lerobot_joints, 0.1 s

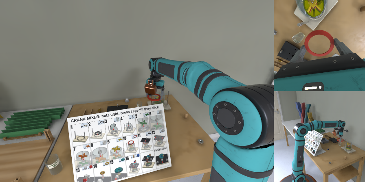R joints -16 5 94 0 81 -141, 683 185 960, 0 1 -100, -39 -92 0, 94. Base. Camera -67 252 1393, 88 6 -47, 7 -100 -1
{"j1.pos": -16.4, "j2.pos": 5.1, "j3.pos": 94.0, "j4.pos": 0.4, "j5.pos": 80.8, "j6.pos": -140.7, "grip.pos": 86, "forward.pos": 0.0, "left.pos": 0.0, "turn_left.pos": 0.0}

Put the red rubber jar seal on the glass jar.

{"j1.pos": -12.6, "j2.pos": 10.2, "j3.pos": 85.7, "j4.pos": -0.1, "j5.pos": 83.9, "j6.pos": -143.4, "grip.pos": 78, "forward.pos": 0.0, "left.pos": -0.2, "turn_left.pos": 0.0}
